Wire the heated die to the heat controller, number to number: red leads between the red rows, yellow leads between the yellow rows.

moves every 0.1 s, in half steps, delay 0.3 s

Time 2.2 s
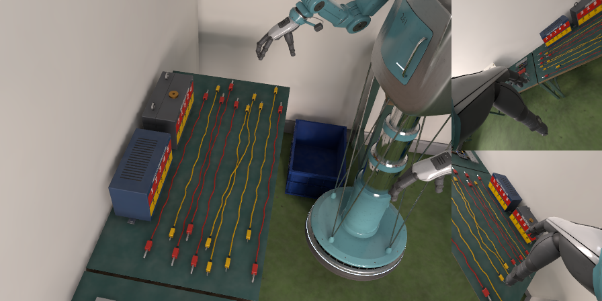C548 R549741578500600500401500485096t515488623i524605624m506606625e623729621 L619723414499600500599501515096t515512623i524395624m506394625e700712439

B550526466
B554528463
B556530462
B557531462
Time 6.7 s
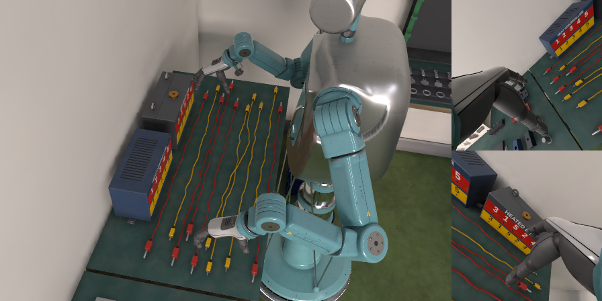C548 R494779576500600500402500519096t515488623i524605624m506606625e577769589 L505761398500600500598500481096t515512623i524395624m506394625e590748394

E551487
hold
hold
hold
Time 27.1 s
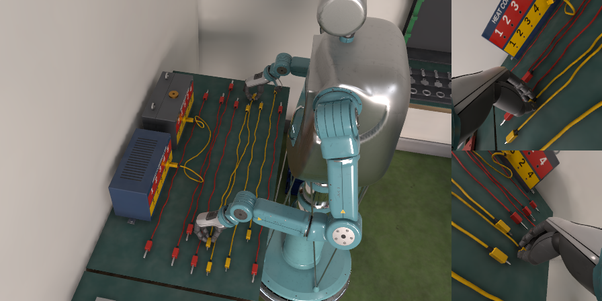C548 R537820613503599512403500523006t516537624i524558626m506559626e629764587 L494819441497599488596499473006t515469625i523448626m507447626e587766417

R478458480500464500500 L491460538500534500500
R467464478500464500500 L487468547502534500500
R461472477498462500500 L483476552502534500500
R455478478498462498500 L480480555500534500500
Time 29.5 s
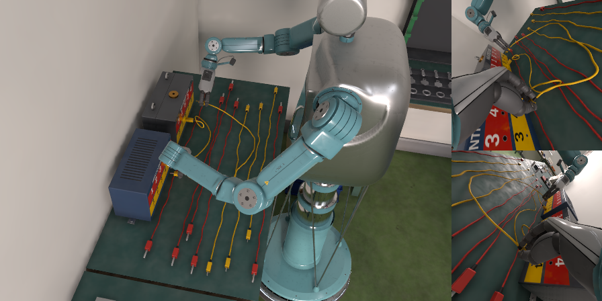C548 R486810592489599503481500402006t516537624i524558626m506559626e564751612 L469810499488599502481500402006t515469625i523448626m507447626e526756435

R498502500502498500500
L500500500
hold
hold
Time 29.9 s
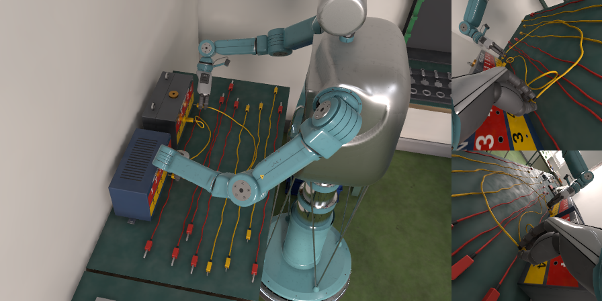C548 R485813592488599501492500400006t516537624i524558626m506559626e556749608 L467813500488599504471500404006t515469625i523448626m507447626e522754440

hold
R498502502500496500500 L499500504500498498500
R497502505500494500500 L496500509499496496500
R493500503 L491498508499496496500
R488500502500498500500 L489498504
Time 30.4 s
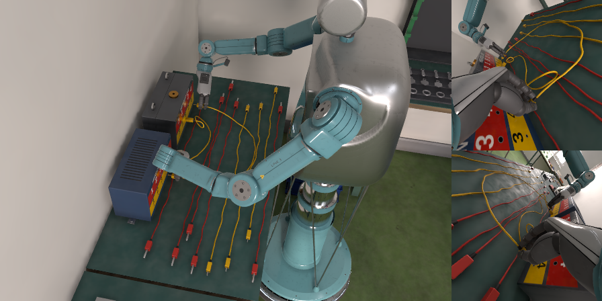C548 R485813592489599502493501400006t516537624i524558626m506559626e556749608 L467813500488599503471500404006t515469625i523448626m507447626e522754440

R486500503 L488500502500498500500
R488500502 L488500502
R492498501 L492500501
hold
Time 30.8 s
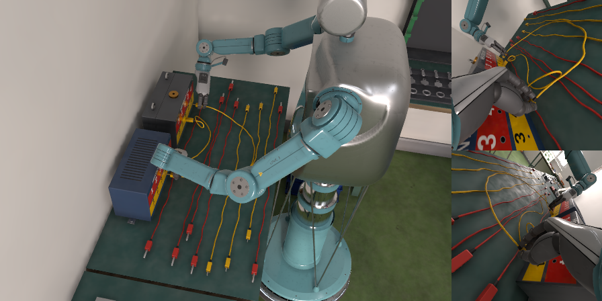C548 R483814593488599501496501400006t516537624i524558626m506559626e553748607 L466813501490600503473500404006t515469625i523448626m507447626e520753442

hold
hold
Rt502524490i497489495m499487494 Lt503473489i497513494m498513493
Rt504538480i496481491m499480489 L500502500500500502500t505459480i495520490m497520488
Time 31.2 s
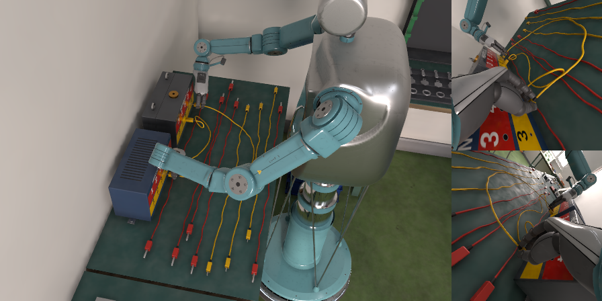C548 R482814593489599501496501400006t516537624i524558626m506559626e551747606 L464813501490599503474500404006t515469625i523448626m507446626e519752444

R493502503t506543474i496478489m499477487 L492502500501500504500t506454474i494523488m497523486
R483500507 L482500499
R475498509500502502500 L476498501t506454474i493523488m497524485
R474498511 L474498501500498502500i493524488
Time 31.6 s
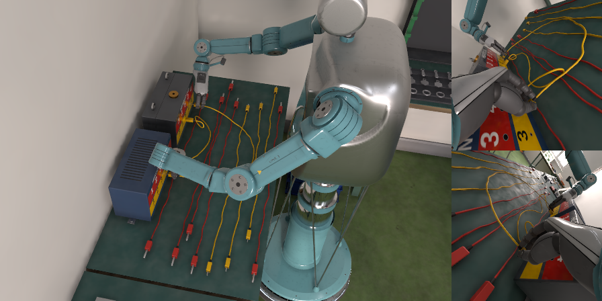C548 R482813593489599501496501400005t516538624i524557625m505558626e551747606 L464813501490599503474500404005t515468625i524448626m506447626e520752443

R472498513501504504500 L472498501
R472498513501504506500 L476500501i492525487m496527483
R472496513 L478500500
R474498511 Lt506455474
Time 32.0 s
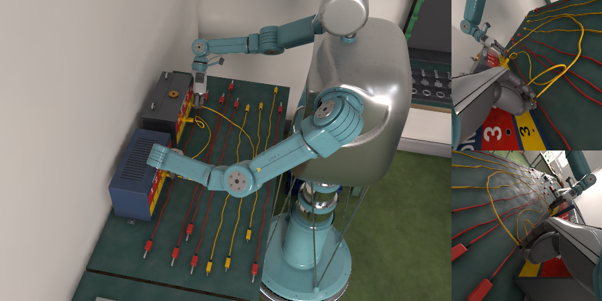C548 R480814593489599500496500400004t516540623i521559625m505559626e547744603 L462813501489599503474500404004t516466624i525448626m507445627e518751446

R483500507 L484500501
R487500505502504502500 L488502500
R491500504 L492502501500500502500
R494500501500502502500 L496502501
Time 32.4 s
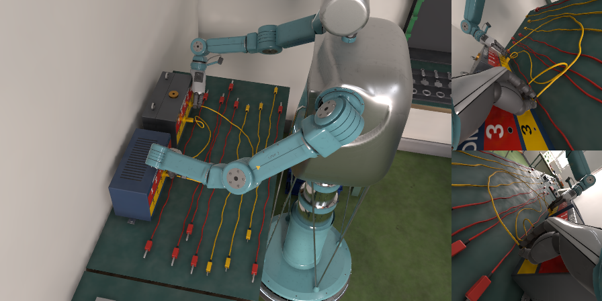C548 R479814594489599500497500400004t516541623i521560625m505560627e545743602 L461813501489599503474500404004t517465624i525447626m508445627e517750447

R494500501 L496502501500500500500
hold
hold
R492500501500502500500t506539477 Lt505455475i492523489m496525485
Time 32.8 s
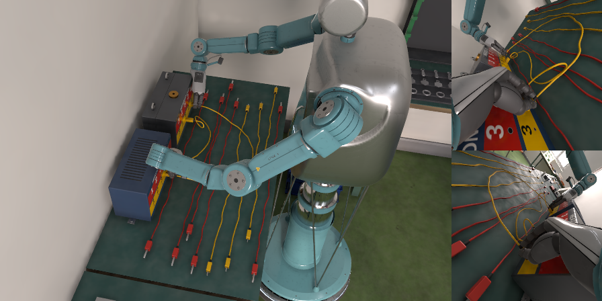C548 R479814594489599501497501400004t515541623i521560625m505560627e547744604 L462813501489599503473500404004t516465624i525447626m508445627e518751445

Rt504529485i500481492m500481489 Lt504465483i494518492m497520488
Rt501508496i501493497m500494495 Lt500487495i498502497m499504495
Rt500492501i501503500m500503499 Lt499503500i498492499m500492498
Rt498490501i500505500m499504499 Lt498505500i497489499m500491498
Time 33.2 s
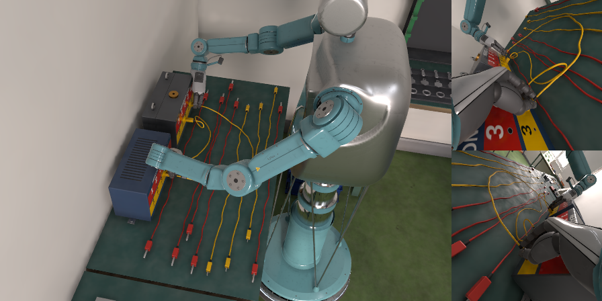C548 R480814594489599501497500400004t515541623i520560625m505560627e547744604 L462813501489599503473500404004t516465624i525447626m508445627e518751446

Rt499489501i501505500m500504500 Lt498506500i499489499m499492499
Rt499494501i501503500m500502500 Li498492499m499497500
Rt500499500 Lt500501500i499498500
Ri500499500m500499500
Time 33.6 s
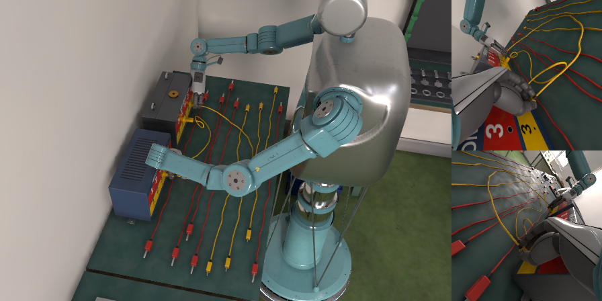C548 R479814594489599501496500400013t516534624i523562625m506563625e546744603 L461813501489599503474500404012t516467624i525441625m507439625e518750446

R502500500 Li500502501m500501500
L502500500
R504494499500502500500 L506490499500498500500i500501500
R508486499500506502500 L512478498500494502500
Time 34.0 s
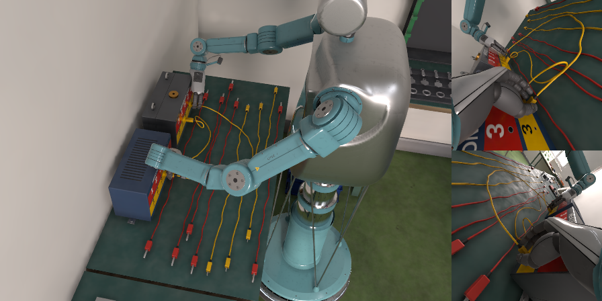C548 R479813594488599501496500400020t515529624i524565625m506564625e546744603 L461813501489599503473500404021t515471624i524434625m506435625e517750446

R514478497501516506500 L520464496501486504500
R518472499502524510500 L527454493501476504500
R522466498500530510500 L537452483501470504500
R526462497498534513500 L545456469503466506500
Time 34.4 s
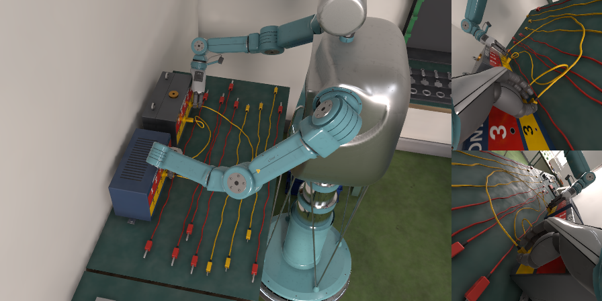C548 R479812594488599501494501400019t515530624i524564625m506564625e550746605 L462811501488599503475500403019t515471624i524436625m506436625e519752443

R531464502498536513500 L548470454503466506500
R538468505498534513500 L546482442503466504500
R541478511496534511500 L539492436503466504500
R543486512496536509500 L532498431505466503500
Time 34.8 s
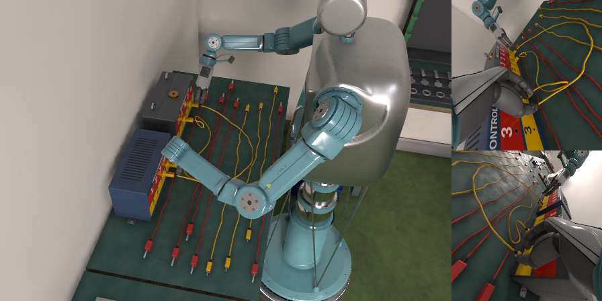C548 R484805593481598506473500404019t515530624i524564625m506564625e566751614 L469801497484599501496500400019t515471624i524436625m506436625e529757429

R545492512496536509500 L527502428505466503500
R548496507496536509500 L525502426503466504500e572498450
R550500505495536507500 L524502424502466502500
R547500503493536505500 L522502424502466500500
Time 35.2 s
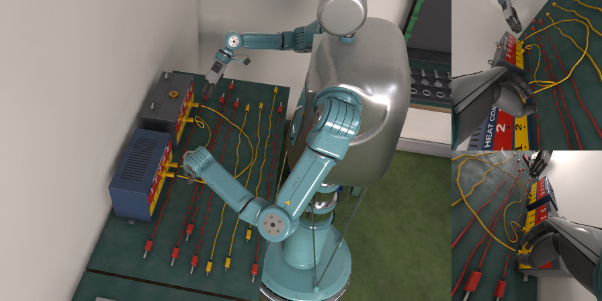C548 R492800596475596510448495415019t515530624i524564625m506564625e584753619 L478799484481598499522503402019t515471624i524436625m506436625e543759414

R547502499492536501500 L520504425502466500500
R546504497492536501500 L520504425504464499500
R548504497494536499500 L520504425504464499500
R548506497493536497500 L520506425502466498500e562490484
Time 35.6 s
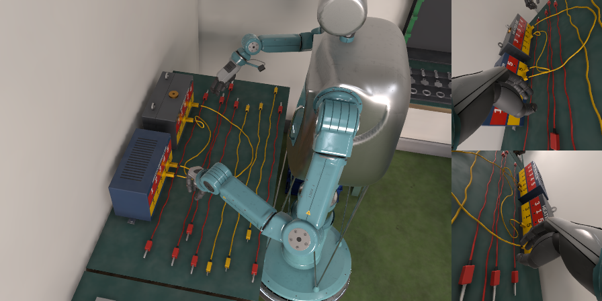C548 R502799597473595513428489432019t515530624i524564625m506564625e601753620 L483799467480598496546506411019t515471624i524436625m506436625e558757403

R546506495493536495500 L518508425501466496500
R544508496493536495500 L518508425501464496500
R544512496493536493500 L518510425501464496500
R544518498494536491500 L518514425499466496500
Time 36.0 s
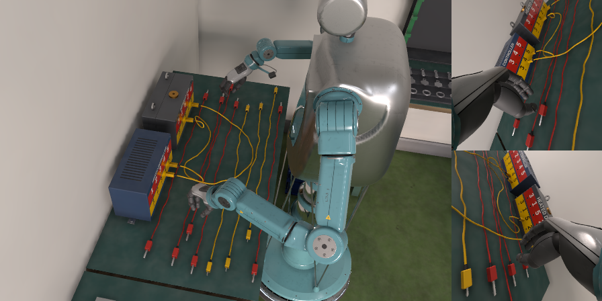C548 R513800596477596514412486454019t515530624i524564625m506564625e615757612 L488800451483598494567508426019t515471624i524436625m506436625e572754397

R538524499494536491500 L519520427499466494500
R532530496496534491500 L517526432499466494500
R524532496496534489500 L513532442499466494500
R516530497496534489500 L510534455499466494500
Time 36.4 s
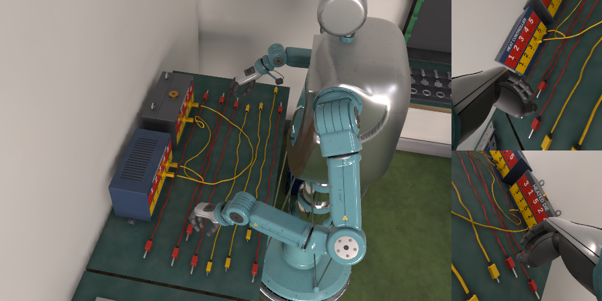C548 R523803596485598514403488480019t515530624i524564625m506564625e624761599 L492802435488599492584506446019t515471624i524436625m506436625e583752396

R508524500498530488500 L507528470499470494500
R504516499498524490500 L504520481499476494500
R502508500499514494500e491508483 L502508491500486498500
Re498500500 L500502498498494500500
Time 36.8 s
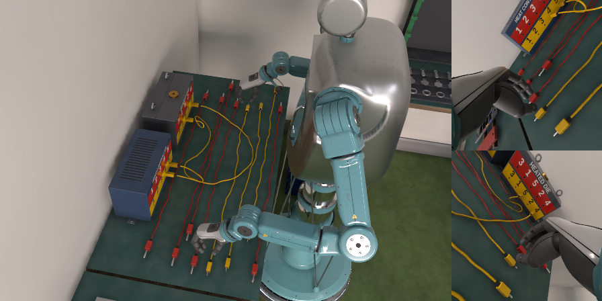C548 R529809595496599513400496506019t515530624i524564625m506564625e626766584 L495808422495599489595502470019t515471624i524436625m506436625e590755401

hold
L500500500
R500502500 L500502500
R500514500 L500514500
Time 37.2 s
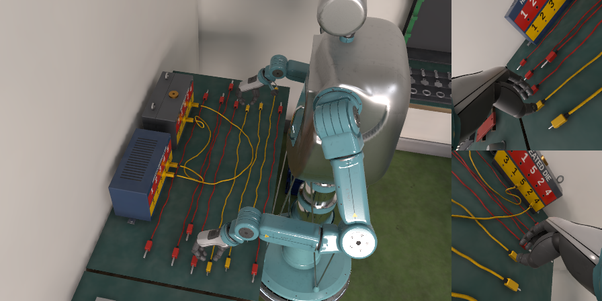C548 R530811595502599512402500518019t515530624i524564625m506564625e624768580 L496811419498599488598500481019t515471624i524436625m506436625e591757405

R500528500500502500500 L500528500
R500536500 L500536500
R500536500 L500538500
R500530500 L500532500
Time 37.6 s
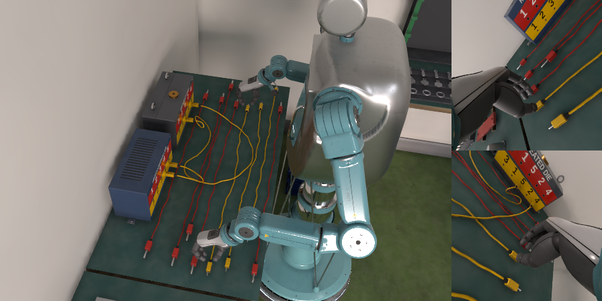C548 R530812595502599512402500518019t515530624i524564625m506564625e624768580 L496812419498599488598500481019t515471624i524436625m506436625e590758405

R500522500 L500522500
R500512500
L500504500
hold
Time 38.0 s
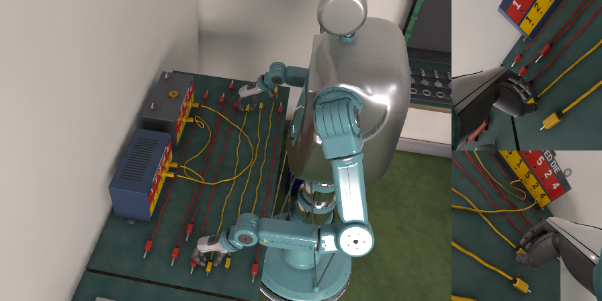C548 R530820595503599512402500518019t515530624i524564625m506564625e624768578 L496820419498599488598500481019t515471624i524436625m506436625e590759407

Rt500502500i500498500m500497500 Lt500498500i500501500m500502500
R500502500t500504500i500496500m500495500 Lt500496500i500503500m500504500
Rt500504500m500495500 Lt500496500m500504500
Rt500504500i500495500m500495500 Lt500496500i500504500m500505500
Rt500504500i500495500m500495500 Lt500496500i500504500m500505500
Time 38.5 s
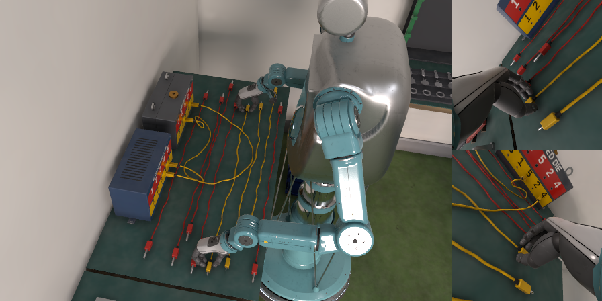C548 R529821595502599512402500518018t515530624i524563625m506563625e624768578 L495821419498599488598500481018t515470624i524437625m506437625e590760408

Rt500499500i500495500m500500499 Lt500498500i500504500m500500501
Ri500494500m500501499 Lt500501500i500505500m500499500
Ri500494500 Li500505500
Rt500506499i499499499m500497500 Lt500498499i500501499m500502499
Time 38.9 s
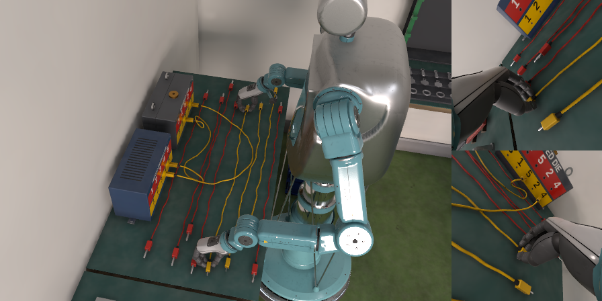C548 R529821595502599512402500518010t515533625i524559626m506558626e624768578 L495821419497599488598500481011t515466625i524440625m506441626e590760408

Rt501512497i499498498m500495499 Lt500492498i499502499m500504499
Rt502516495i498496497m499493497 Lt501487496i499504498m500506497
Ri498494498 Lt501486496i499506498m499507497
R502500500t501513496m499493497 L502502500
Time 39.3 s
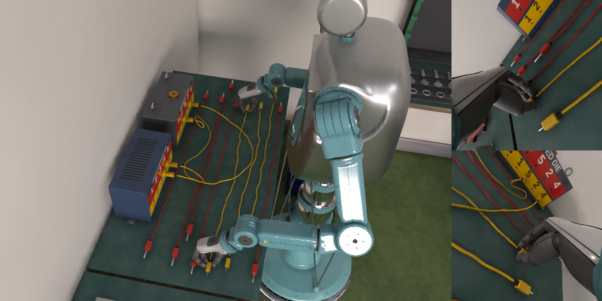C548 R529821595502599512402500518009t515532625i524555626m506558625e624768578 L495821419497599488598500481010t515467625i524442626m506441626e590760408

R502490498500496500500 L503490504500504498500
R499478494500488500500 L503476507500512498500m500507497
R495460487500476500500 L501460514500524500500
R492452479500468500500 L501450524500532500500e489466453
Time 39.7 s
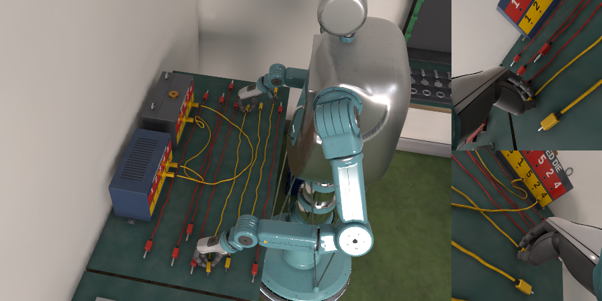C548 R529821595502599512402500518007t515535624i523556626m506558625e624768578 L495821419498599488598500481007t516464624i524442625m506442625e590760408

R481452467500462500500 L496452542500538500500e478472459
R471458455500462500500 L490458557502538500500
R463468446500462500500 L486468568502538500500
R461476442500462500500 L485476572500538500500
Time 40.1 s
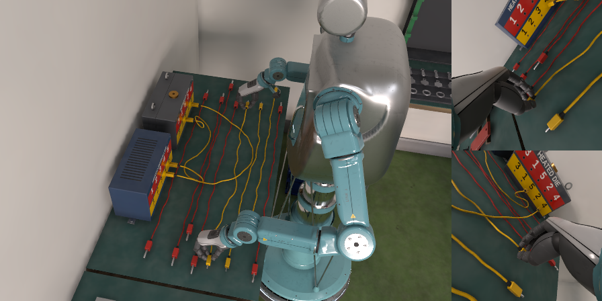C548 R529813592500599512400500503007t515535624i523556626m506557625e625766585 L496813422496599488594500466007t516464624i524442625m506442625e589755401

R461482442500462500500 L485482572500538500500
R459484443498462500500 L483484572502540500500
R456486441498462500500 L484486574502540500500
R456488441498462500500 L484488574500538500500
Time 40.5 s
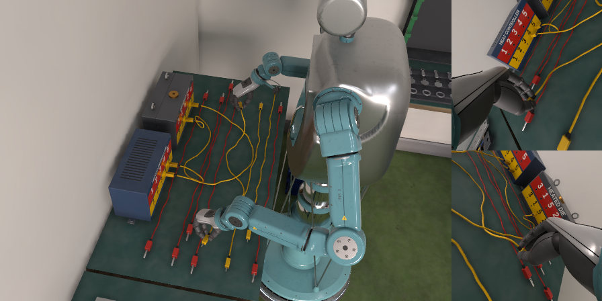C548 R521806581497599513403500474007t515535624i523556626m506557625e616767594 L493806436493599490581499441007t516464624i524442625m506442625e580752395

R456488441500462500500 L483490572500538500500
R457490443500462500500 L481490573502538500500
R455492443498462500500 L482492575502538500500
R453494444498462500500 L479494573502538500500
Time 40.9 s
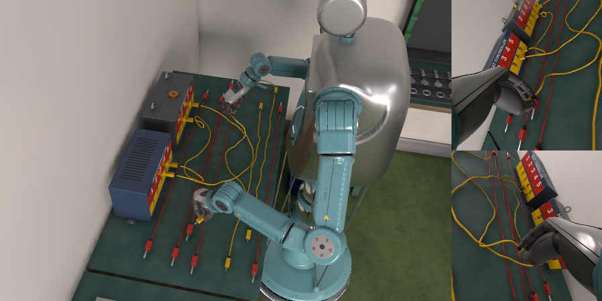C548 R512803569493599511415500448007t515535624i523556626m506557625e602768598 L490803452490599492560499420007t516464624i524442625m506442625e566752396

R449498447500462500500e421496482 L475498572502538500500
R448502449500462500500e421492478 L473502570500538500500
R445508456498462500500e421486478 L466508568500538500500
R440516465498462500500e423480478 L459516561500538500500
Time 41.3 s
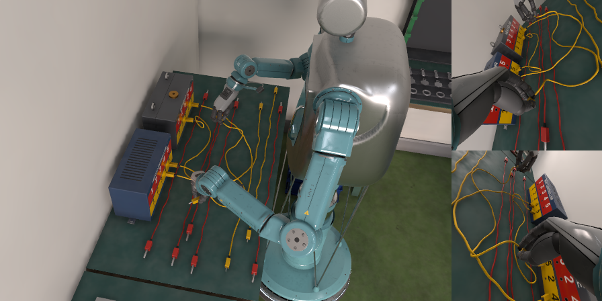C548 R502801556491599509433500426007t515535624i523556626m506557625e586768597 L486801468489599495535500406007t516464624i524442625m506442625e553755402

R439528479498462500500 L452528546500538500500
R442538493500462500500 L447538532502538500500
R450540503500462500500 L451540520502538500500
R459534508500464502500 L459536510500538502500
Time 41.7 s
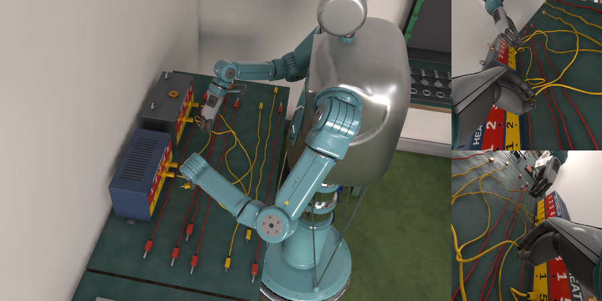C548 R490803547489599506457500410007t515535624i523556626m506557625e568765593 L478803483488599498507499400007t516464624i524442625m506442625e538757415

R471526508500470502500 L470526504500530502500
R481518506500480500500 L480518502500518500500
L490508500498508500500
R498502500
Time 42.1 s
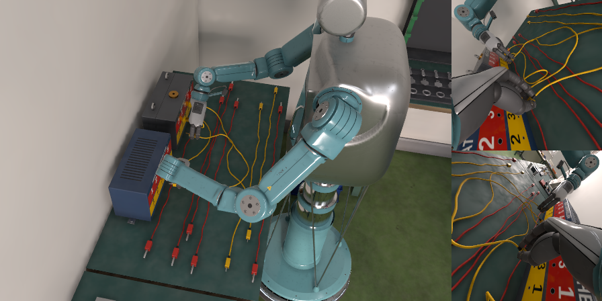C548 R479811546488599502483500401007t515535624i523556626m506557625e553758588 L468811488489599503479500402007t516464624i524442625m506442625e525754429

R500500500 L500500500
hold
hold
R498500500500500498500 L498500500500504500500
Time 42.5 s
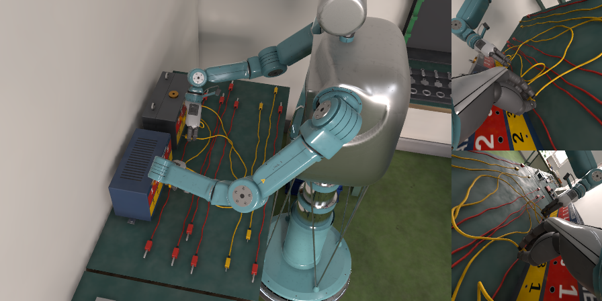C548 R476813547488599501492500400007t515535624i523556626m506557625e549755586 L465813488489599503470500405007t516464624i524442625m506442625e522752433

R496502501499498494500 L496500501500506498500
R492500500 L490500502500504498500
R488500502 L484502503500502498500
R486500503 L484500503
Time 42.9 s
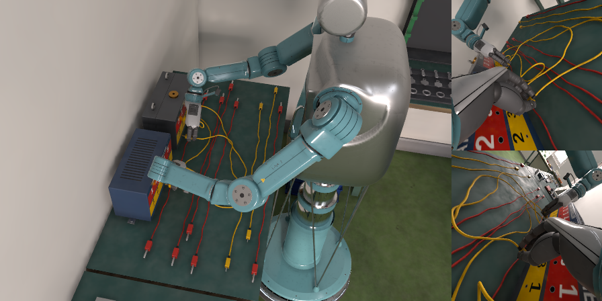C548 R476813547489599501492500400007t515535624i523556626m506557625e548755586 L465813488489599503468500405007t516464624i524442625m506442625e521752434

R488500502 L488500502
L492500501
hold
R498500500 L498500500
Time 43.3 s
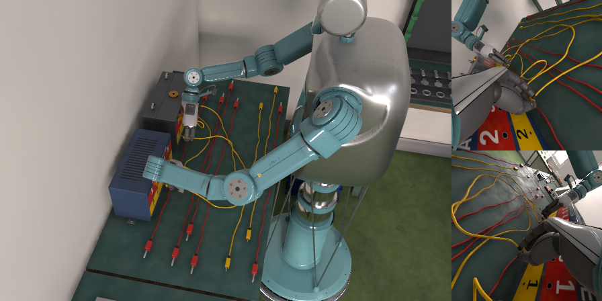C548 R474814547490600500493500400007t515535624i523556626m506557625e545753584 L462814489490599503467500406007t516464624i524442625m506442625e518750437

hold
Rt502517494i499491496m500491496 Lt499488496i498507498
Rt503531486i497484493m499485492 L500500500500502500500t501479492i497511496m499512495
Rt506542476i495478489m499478488 L498500498t503468485i496517493m499517491
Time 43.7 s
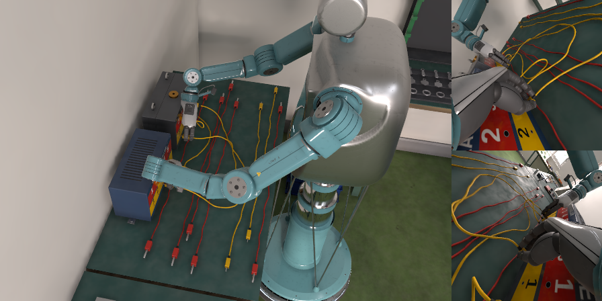C548 R473814547490600500493500400007t515535624i523556626m506557625e544752584 L462814489490599503467500406007t516464624i524442625m506442625e518749438

R491500504t506543475m499479487 L490500500
R483500507i495478489m500478487 L482500499t503468484
R477500508500502502500t505543474 L475498499t503464481i497518492m495518490
R475498509i493478489m498477486 L475498499500498502500t504460477i497520490m495520488
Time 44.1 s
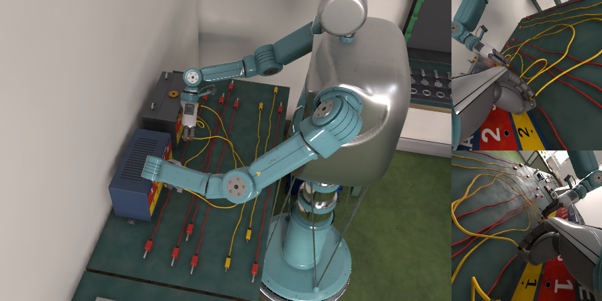C548 R473814547490600500493500400004t516536624i525555625m505557625e544752583 L462814489490599503466500406005t516464624i523443625m509443625e517749438

R473498509 L473500499t506459475i497522489m496521487
R475500509500502502500 L473500499500498502500
Lt506459475i496523489m499523487
hold
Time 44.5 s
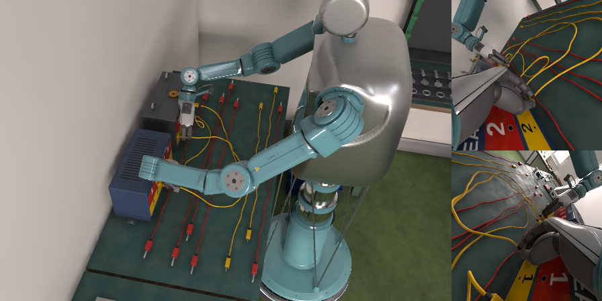C548 R470813548490600500493500400004t517537624i525555625m507558626e541749582 L459813489490599504466500406005t515462623i522442625m505442625e515747442

R485502507 L484502499
R489502504500500500500 L489502498501500496500
R493502503 L496502499
R496502501500500498500 L498502500499502496500t503458475m497525486
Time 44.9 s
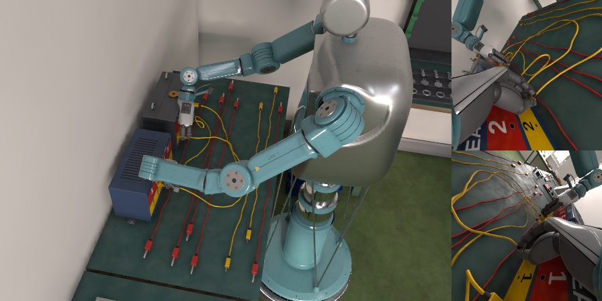C548 R470813548490599501492500400004t518538624i526556626m507558626e540748581 L458813489488599503467499406004t519461623i527443625m507441626e515747442

L498502500
hold
hold
Rt504539478i494479490m498478487 Lt503461478i492520491m498522488
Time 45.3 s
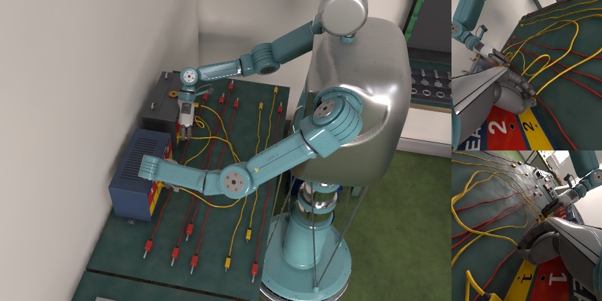C548 R470813548490600501492500400004t517538624i525556626m506558626e541749582 L459813489489599503466499406004t518462624i527443625m507442626e515747441

Rt501522490i496490495m499489493 Lt500478490i495511495m499511493
Rt499501499i499503499m500501498 Lt498499499i495498500m500499498
Rt498492501i500507500m500506499 Lt497507500i495492500m500494499
Rt498491501i500507500 L498502498502500498500t497508500i498492500m499494499
Rt498492501i500506500m500504500 Lt497509501i499494500m499495500
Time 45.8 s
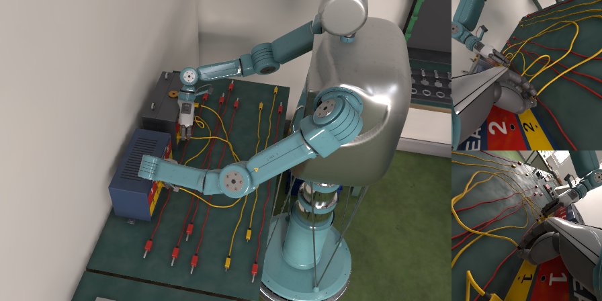C548 R470813548490600501493500400005t517538624i524556626m507558626e541749582 L459813489489599503466500406004t518463624i529444625m506442626e515747441

Rt500497500i500502500m500501500 L500504498t499503500i498497500m500498500
Li499500500m500501500
Rt500501500i500499500 Li500502500
R502504500 Lt500499500
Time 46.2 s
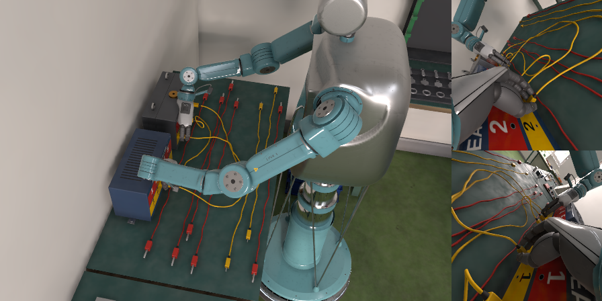C548 R469813548489599501492500400019t515529624i524564625m507564625e541749582 L458813489489599504466500406019t515470624i524435625m506436625e515747441

R506498499 L504500499
R510488498500502498500 L508490499500498498500
R516472499500510500500 L515474495500490502500
R524460497501520504500 L521460494503480506500
